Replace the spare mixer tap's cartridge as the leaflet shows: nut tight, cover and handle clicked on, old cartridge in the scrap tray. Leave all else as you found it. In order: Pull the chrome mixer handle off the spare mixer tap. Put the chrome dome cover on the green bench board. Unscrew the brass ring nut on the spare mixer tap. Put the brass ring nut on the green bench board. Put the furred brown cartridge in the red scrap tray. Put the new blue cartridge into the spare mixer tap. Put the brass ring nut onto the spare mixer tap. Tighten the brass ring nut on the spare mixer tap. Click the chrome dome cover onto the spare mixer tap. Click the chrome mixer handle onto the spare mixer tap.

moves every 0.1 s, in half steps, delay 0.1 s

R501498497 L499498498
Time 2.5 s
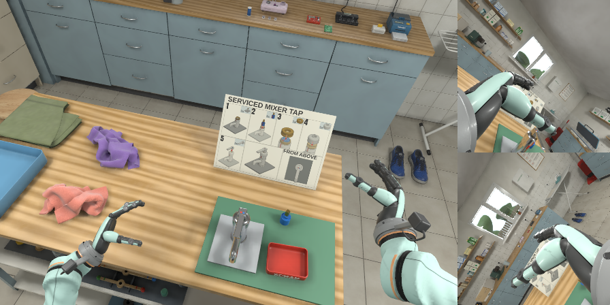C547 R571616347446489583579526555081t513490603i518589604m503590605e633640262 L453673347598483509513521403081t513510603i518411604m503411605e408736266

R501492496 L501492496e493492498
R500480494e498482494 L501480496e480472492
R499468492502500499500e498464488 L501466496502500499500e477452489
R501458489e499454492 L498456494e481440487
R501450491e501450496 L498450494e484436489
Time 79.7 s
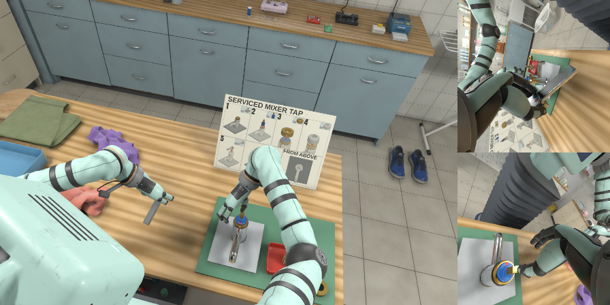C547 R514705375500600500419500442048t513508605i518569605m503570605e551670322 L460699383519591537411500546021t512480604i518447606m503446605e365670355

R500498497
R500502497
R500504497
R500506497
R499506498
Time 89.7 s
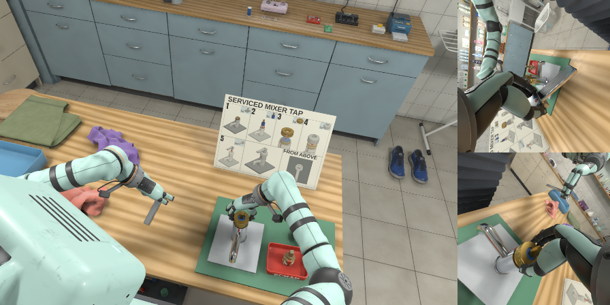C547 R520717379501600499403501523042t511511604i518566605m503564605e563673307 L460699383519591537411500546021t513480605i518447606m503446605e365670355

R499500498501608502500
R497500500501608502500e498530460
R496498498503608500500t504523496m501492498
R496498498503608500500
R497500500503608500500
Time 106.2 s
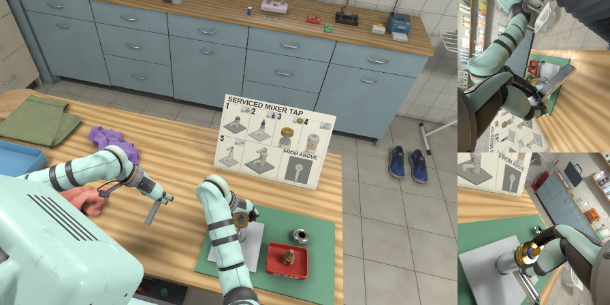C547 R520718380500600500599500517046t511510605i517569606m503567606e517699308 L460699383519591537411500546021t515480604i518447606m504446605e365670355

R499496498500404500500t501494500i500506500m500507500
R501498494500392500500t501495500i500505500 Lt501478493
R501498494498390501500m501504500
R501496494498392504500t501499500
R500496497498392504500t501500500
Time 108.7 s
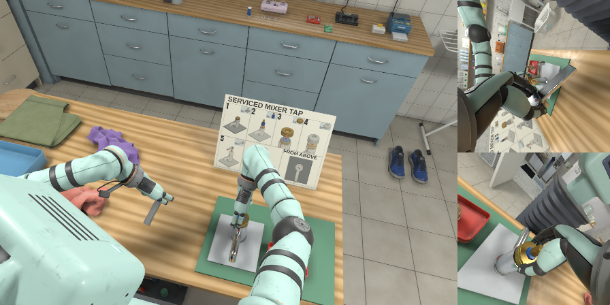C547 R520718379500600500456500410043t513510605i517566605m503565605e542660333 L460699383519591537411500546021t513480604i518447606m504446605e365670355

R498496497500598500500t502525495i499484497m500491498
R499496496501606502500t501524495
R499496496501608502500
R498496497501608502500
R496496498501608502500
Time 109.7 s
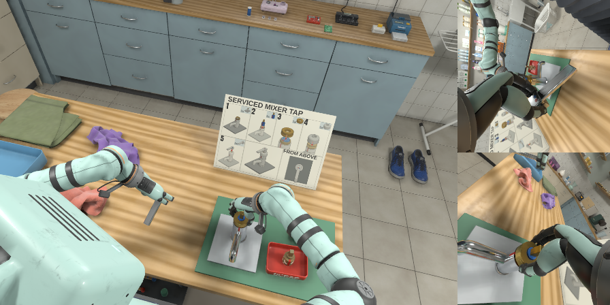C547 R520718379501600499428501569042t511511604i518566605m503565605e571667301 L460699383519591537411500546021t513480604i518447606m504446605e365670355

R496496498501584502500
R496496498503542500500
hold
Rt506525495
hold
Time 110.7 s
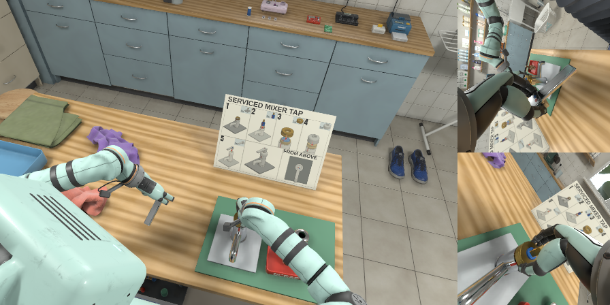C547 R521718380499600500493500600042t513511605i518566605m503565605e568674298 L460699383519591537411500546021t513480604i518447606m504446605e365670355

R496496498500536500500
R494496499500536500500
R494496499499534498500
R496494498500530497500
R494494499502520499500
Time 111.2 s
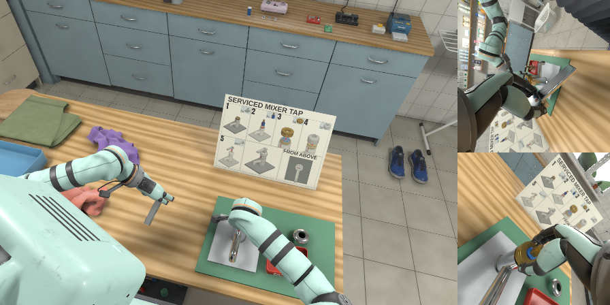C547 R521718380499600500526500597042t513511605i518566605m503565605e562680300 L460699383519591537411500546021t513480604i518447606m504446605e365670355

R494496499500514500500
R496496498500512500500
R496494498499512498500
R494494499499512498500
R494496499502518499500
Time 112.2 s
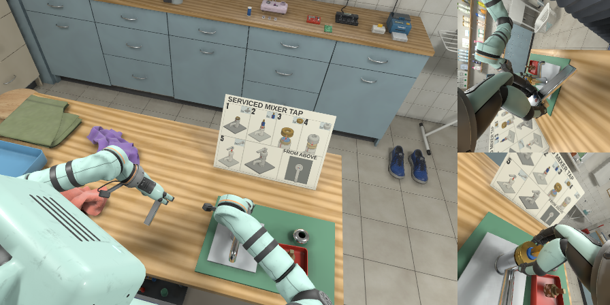C547 R521718380500600500558500581042t512511605i518566605m503565605e554686303 L460699383519591537411500546021t513480604i518447606m504446605e365670355

R496496498500512500500
R494496499500512497500
R494496499500518497500
R496496498500526500500
R496496498500532500500e458518513
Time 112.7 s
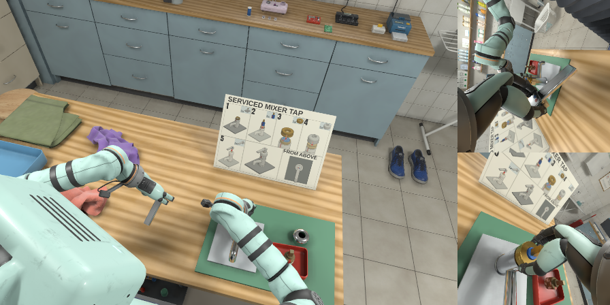C547 R521718380500600500568500573042t512511604i518566605m503565605e549689304 L460699383519591537411500546021t513480604i518447606m504446605e365670355

R496496498499536498500
R496496498499532498500
R496496498499522498500
R496496498500514500500
R496496498500512500500t508524495i498484497
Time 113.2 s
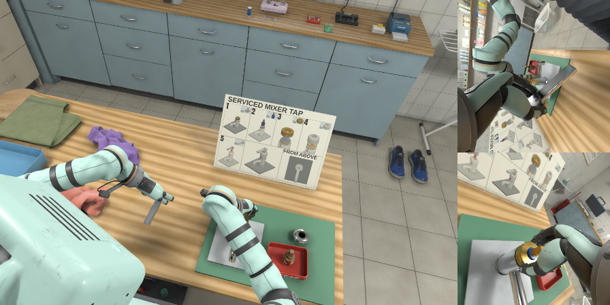C547 R521718380500600500586500552042t510511604i518566605m503565606e538694306 L460699383519591537411500546021t513480604i518447606m504446605e365670355

R500496497500500500500
hold
hold
hold
hold
R496496498499512498500
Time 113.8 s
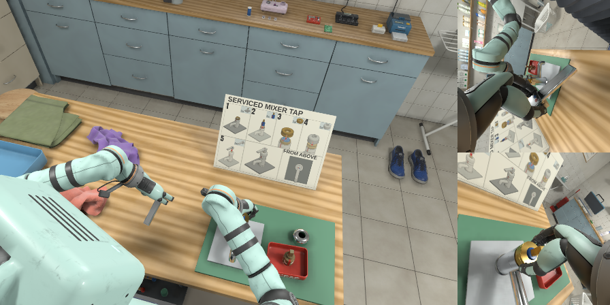C547 R521718380499600500586501550042t512511604i517566605m503565605e538694306 L460699383519591537411500546021t513480604i518447606m504446605e365670355

R496496498500522497500t508525494
R496496498502526499500
R496496498500526500500
R496496498500518500500
hold
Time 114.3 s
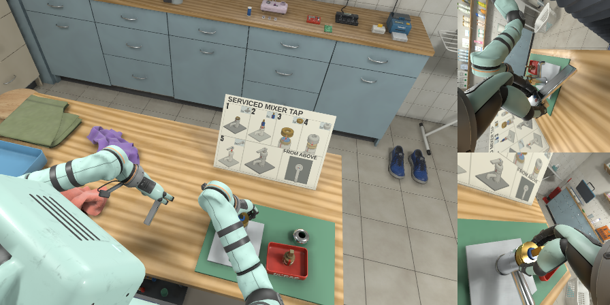C547 R520718380500600500594500535042t512512604i518566605m504566606e529697307 L460699383519591537411500546021t513480604i518447606m504446605e365670355

hold
R499496498t507518497i499488498m500491498
Rt502506500i499496500m500497500
Rt500499500i500501500m500501500
Ri500501500m500501500
Rt501499500i500502500m500502500
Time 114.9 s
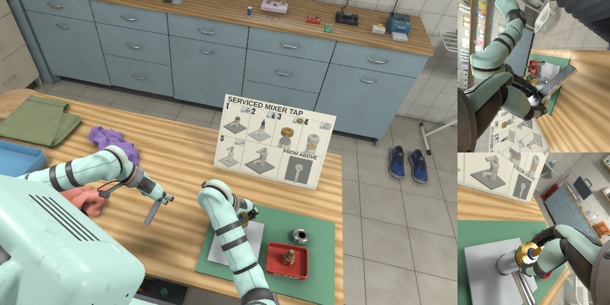C547 R520718380500600500594500533044t511510604i518567606m504567606e527697307 L460699383519591537411500546021t513480604i518447606m504446605e365670355

Rt501498500i500502500m500502500
Rt501494500i500505500m500505500
Rt501492500i500508500m500508499
Rt501494500i500506500m500506499
Rt501497500i500502500m500503499
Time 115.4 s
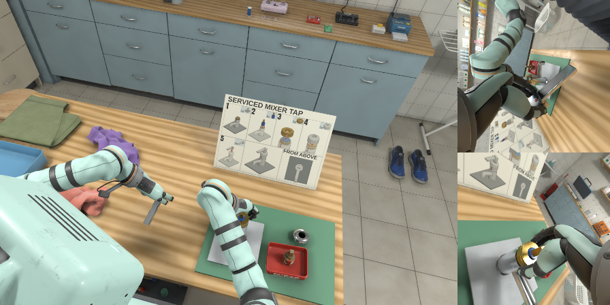C547 R520718380500600500595500532055t512505604i518573606m504573606e527697307 L460699383519591537411500546021t513480604i518447606m504446605e365670355

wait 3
Rt500501500
hold
R503496498
hold
R500496497
hold
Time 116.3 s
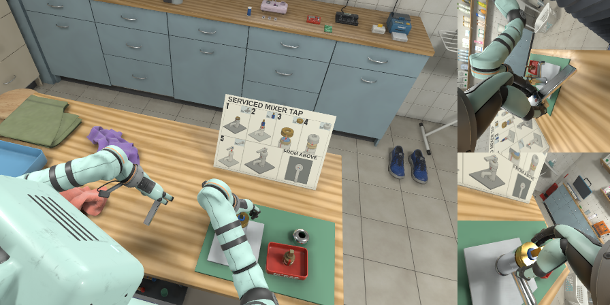C547 R521718380500600500595500532060t513503604i518575606m504576605e527697307 L460699383519591537411500546021t513480604i518447606m504446605e365670355

R500492497
R500468497
R502442499499498498500t500497500i500503500m500502500
R510438497498484497500t500494500i500506500m500505500
R525450497498466494500m500505500
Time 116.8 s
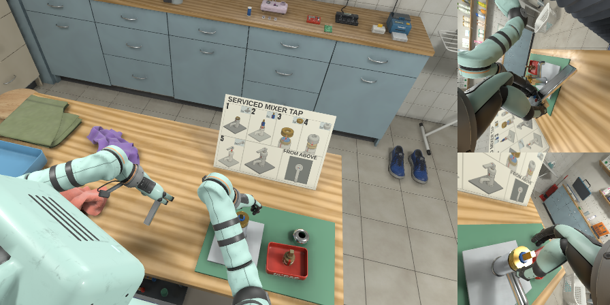C547 R521710380500600499594500534063t512502604i518577606m504577605e523698308 L460699383519591537411500546021t513480604i518447606m504446605e365670355

R543482498496442491500
R558514498492422489500
R567534494489410488500
R571540493489404488500
R571540493489402488500
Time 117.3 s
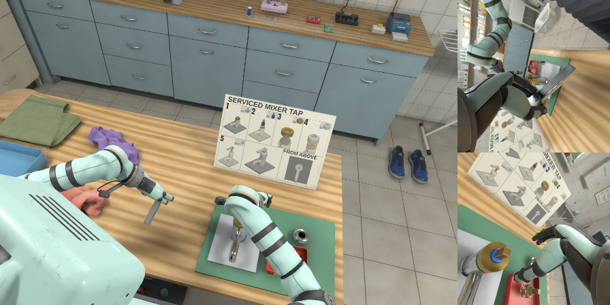C547 R535711380513599497552496585072t513497604i518581606m504581605e556685303 L460699383519591537411500546021t513480604i518447606m504446605e365670355

R569538492492400489500
R567538494499400488500
R567538494506404488500
R561532493509418491500
R553526494510432493500e526440496
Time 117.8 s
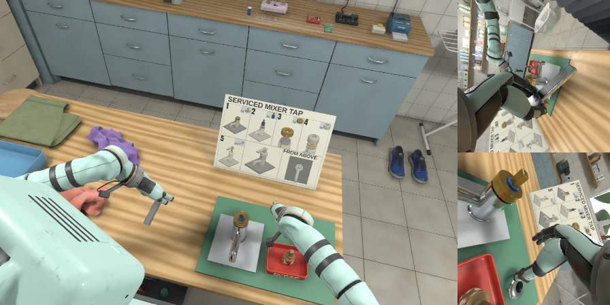C547 R553722378524596511463499593072t512497604i518581606m504581605e577666286 L460699383519591537411500546021t513480604i518447606m504446605e365670355

R548524495508440494500e517450510
R549522497507442493500e503486508
R548520498509442491500e488528501
R544520496509442491500
R540522494508444494500
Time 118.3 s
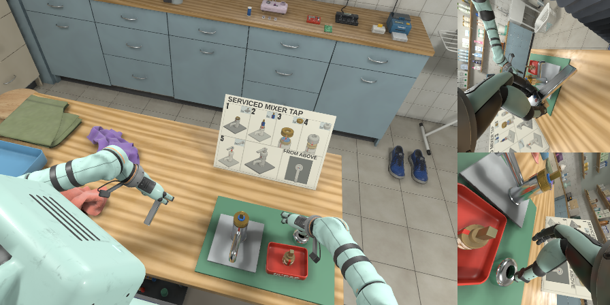C547 R567729378519593531418498558072t513497604i518581606m504581605e580660286 L460699383519591537411500546021t513480604i518447606m504446605e365670355

R535520497506448495500
R526514498505460494500
R516506498504474495500
R506500498
hold
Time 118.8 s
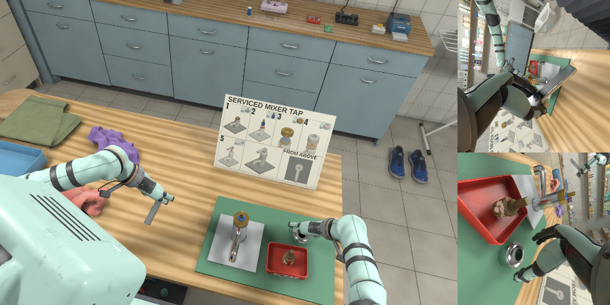C547 R574734378509591541403499523072t513497604i518581606m504581605e575668291 L460699383519591537411500546021t513480604i518447606m504446605e365670355

hold
hold
hold
R497498500
hold
R496496498
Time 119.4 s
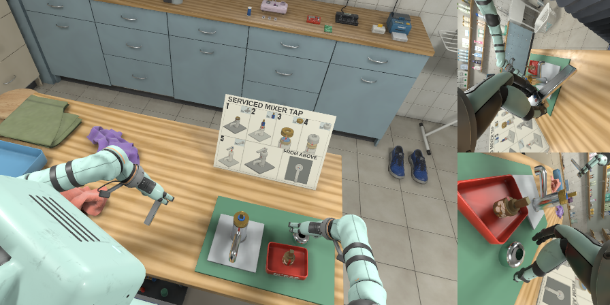C547 R574734378509591540403500524072t513497604i518581606m504581605e574668292 L460699383519591537411500546021t513480604i518447606m504446605e365670355

hold
hold
R498522501502498499500
R498548504t500503500i500498500m500497500
R497548502t500509500i500493500m500491500
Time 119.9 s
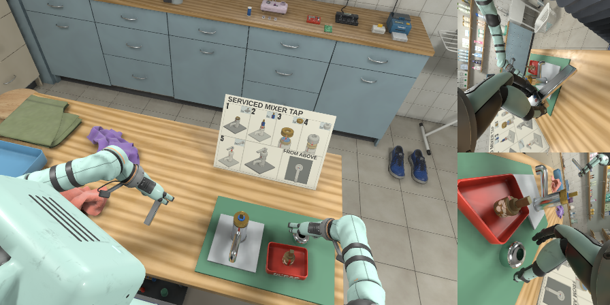C547 R574736378509591541403500523072t512497604i518581606m504581605e573670293 L460699383519591537411500546021t513480604i518447606m504446605e365670355

R497536500499500498500t500512500i500489500m500488500
R498520497t500512500i500490500m500488500
Rt500512500i500490500m500488500
Rt500501500i500501500m500500501
R499496498t501511499i500496499m500498499
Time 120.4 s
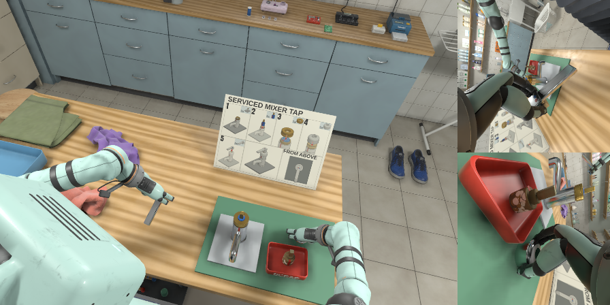C547 R574745378509591541403500523051t512507605i518571606m503570605e569674297 L460699383519591537411500546021t513480604i518447606m504446605e365670355

Rt502522497i500489499m500495498
Rt502529495i499483498m500491498 Li499514495m500504499
Rt501527495m500490498
R499484498t501528494i499481497m501487498
R499460498
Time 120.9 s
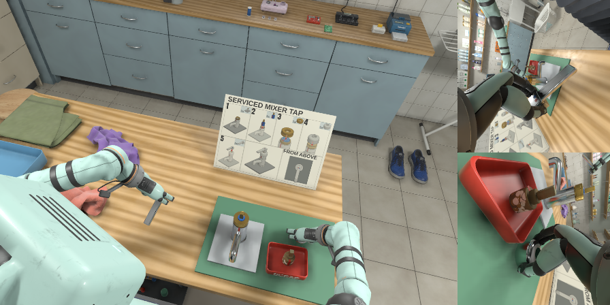C547 R574745379510591541403500523049t513510605i518571605m503571605e569674297 L460699383519591537411500546021t513480604i518447606m504446606e365670355

R494436499
R483416497m500488498e538454475
R465412496
R439422497
R418434500
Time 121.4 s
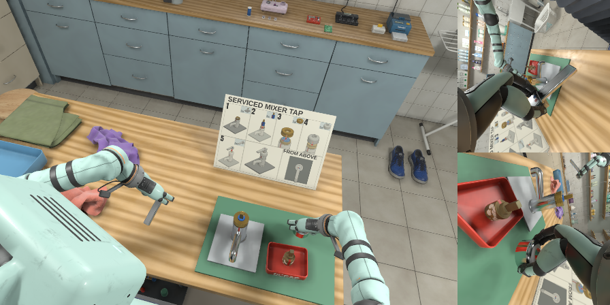C547 R570728378510591541403501523048t513509605i518570605m503570605e577665290 L460699383519591537411500546021t513480604i518447606m504446606e365670355

R410442498
R406442499
R404444497
R407444498
R407444498e500472527
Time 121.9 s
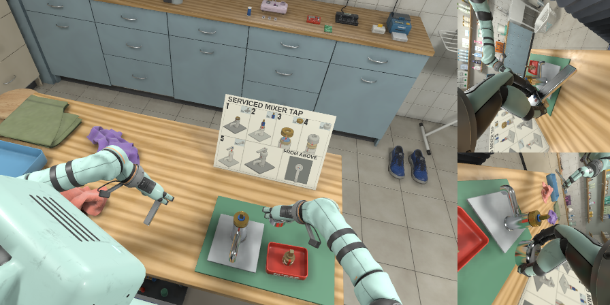C547 R547713379511591541403501523048t513509605i518570605m503570605e581656289 L460699383519591537411500546021t513480604i518447606m504446606e365670355

R407448498
R409452497
R424470498
R452504498
R476520498
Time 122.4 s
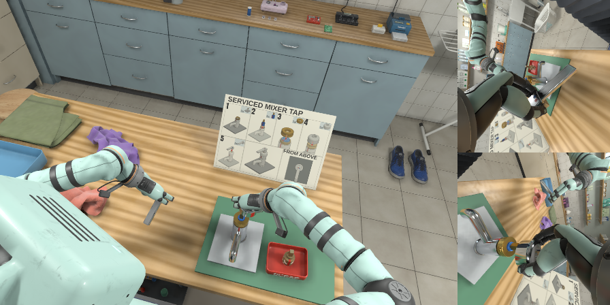C547 R523701379510591541403501523048t513509605i518570605m503570605e580651297 L460699383519591537411500546021t513480604i518447606m504446606e365670356

R492512496
hold
hold
hold
R502508499
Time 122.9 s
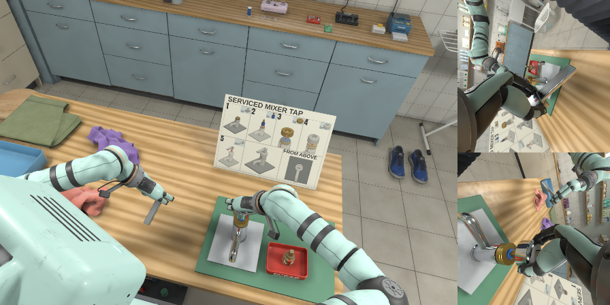C547 R520704379510591541403500523048t513509605i518570605m503570605e578653298 L460699383519591537411500546021t513480604i518447606m504446606e365670356

R502522499
R500532497
R500538497500502500500
R499536498
R499528498
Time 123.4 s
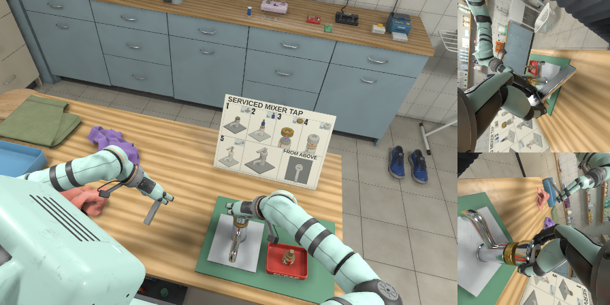C547 R521711379510591540403500523048t513509605i518570605m503570605e577657297 L460699383519591537411500546021t513480604i518447606m504446606e365670356

R499526498
R499524498
R499514498
R498502497
hold
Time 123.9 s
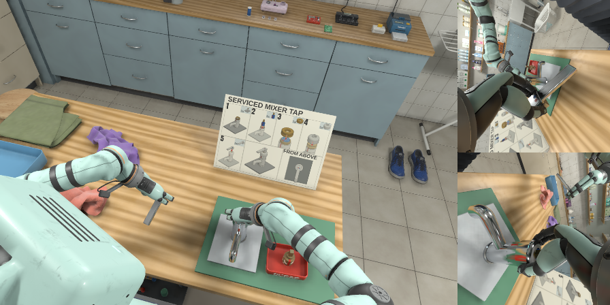C547 R521719379510591540403500524048t513509605i518570605m503570605e576662297 L460699383519591537411500546021t513480604i518447606m504446606e365670356

hold
Rt501522496i499487498m501491498
R499498498500498500500t500508500i500495500m500497500 Lt503478493m500506498
Rt500499500i500501500m500501500
R499498498500500500500t500499500i500501500
Rt500499500i500502500m500502500
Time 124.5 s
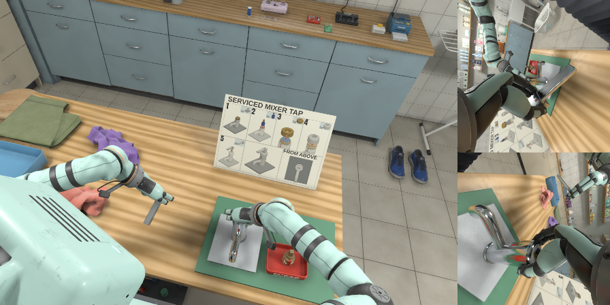C547 R520719379510591541403500523052t512507605i518571605m503571605e576662297 L460699383519591537411500546021t513480604i518447606m504446606e365670355

Rt500499500i500502500m500503500
Rt501494500i500506500m500506500
hold
R499496498t501497500i500503500m500502500
R499478498496500501500
R500454500487500502500i500498500m501499500
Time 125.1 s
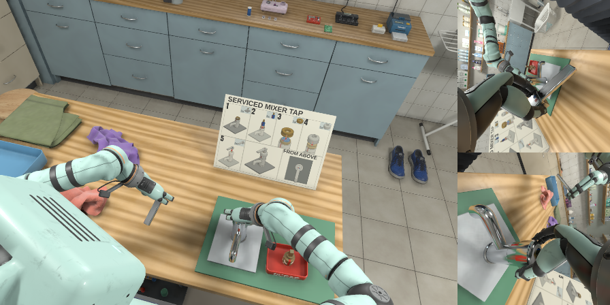C547 R520719379510591540403500523063t513501605i518577605m503577605e576662297 L460699383519591537411500546021t513480604i518447606m504446606e365670356

R498456501478502504500t500506500i500493500m501494500
R500472503470502507500t500511500i500488500m500488500
R499486506467500509500t500511500i500488500m500488500
R499492506467500509500t500511500i500489500m500489500
R498494504470500507500t500505500i500495500m500494500
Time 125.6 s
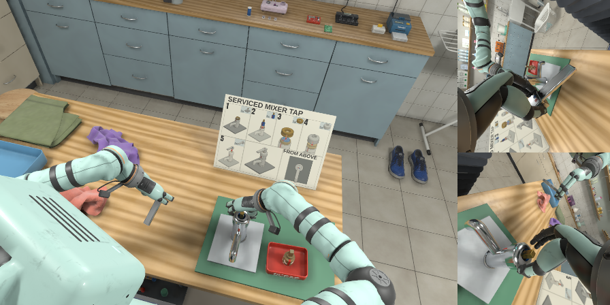C547 R520711379505598519403500524044t513510605i518566605m503567606e575655304 L460699383519591537411500546021t513480604i518447606m504446606e365670355

R497494502475500506500i500497500
R498496501482500503500t500503500
Rt500504499i500496499m500498499
Rt500501500i500499500m500499500
Rt500504500i500498500m500498500
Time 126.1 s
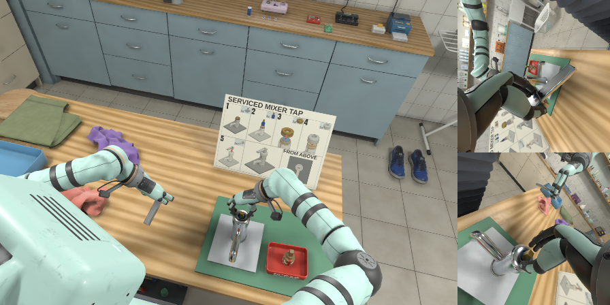C547 R520711380500600500403500524031t513517605i518560605m503560605e571654311 L460699383519591537411500546021t513480604i518447606m504446606e365670355

Rt500508498i500496499m500497499
Rt500501500i500501500m500501500
Rm500501500
Ri500503501
hold
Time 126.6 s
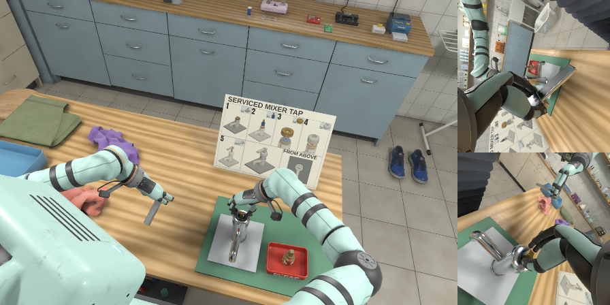C547 R520711380500600500403500524026t513521604i518559605m503559605e571654311 L460699383519591537411500546021t513480604i518447606m504446606e365670355

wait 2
R500502497
R500508497
R499508498
R499508498
R500512497
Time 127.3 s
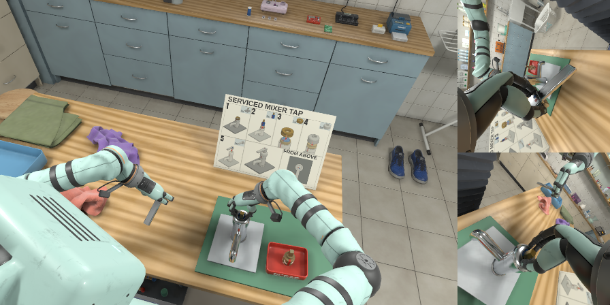C547 R520712379500600500403500524028t513519604i518560605m503559605e571655311 L460699383519591537411500546021t513480604i518447606m504446606e365670355

R500516497
R500520497
R502522499
R501498502
R502498499t500502500m500502501
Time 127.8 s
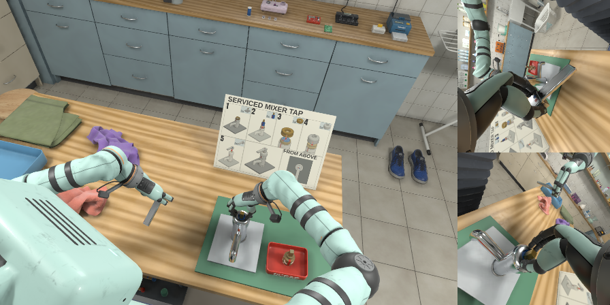C547 R520713379500600500403500524028t513518604i518559605m503559605e570656311 L460698383520591537411500546021t513480604i518447606m504446606e365670355

Rt500501500m500501500
hold
hold
hold
R500474497 L525496497494498502500
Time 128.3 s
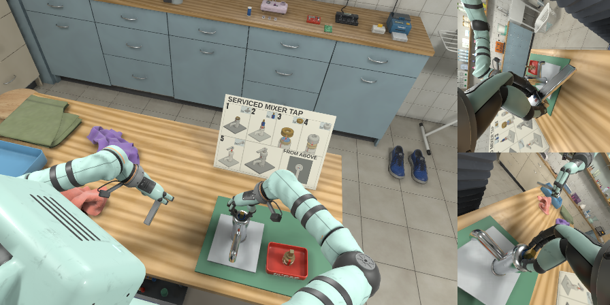C547 R520712380500600500403500524028t513519604i517560605m503560605e571655311 L460699383519591537411500546021t514480604i518447606m504446606e365670356

R504448495t500497500i500504500m500503500 L552496497489494505500
R519434486506504498500t500491500i500509500m500508500 L568496495486492508500
R538434475512508496500t500486500i500513500m500513500 L577496494483492507500
R558448461516510495500t500486500i500512500m500513500 L581494493483492507500
R571464451518512494500 L581494493483492507500
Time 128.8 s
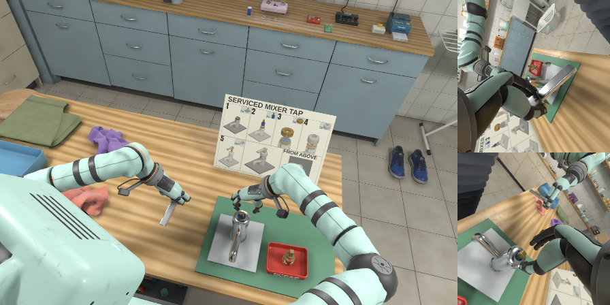C547 R525700377502600505404501527043t513512605i518568606m503567605e576648305 L474699383513595528409500542021t514480604i518447606m504446606e379668362

R577472447520514493500 L581494493482490506500
R576474448521514492500 L580494494484490505500
R575474451520514490500 L578494495484492504500
R574472452519514492500 L576494497482492503500
R571474451520512493500 L576496497481492501500
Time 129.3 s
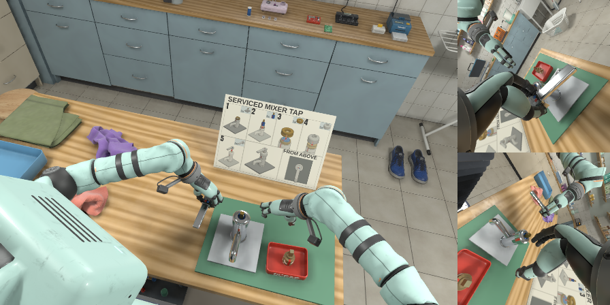C547 R546692364512597523408501539060t513503604i518575605m503576605e586637279 L496698381504599512406500534021t514480604i518447606m504446606e404663366

R566476455520512493500 L576496497481492501500
R551480465515510494500 L575502498481490501500
R534486475509506496500 L570510498481490501500
R516492488 L548524498489494498500
L522532496
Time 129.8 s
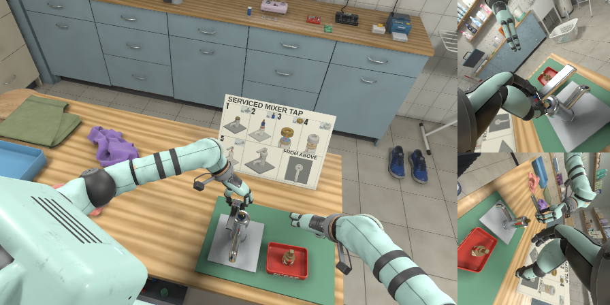C547 R562687354520591537412500548060t513503604i518575605m503576605e585622261 L518700379501600493404503526021t514480604i518447606m504446606e429658360

L504522499502498499500
hold
hold
R498496497
hold
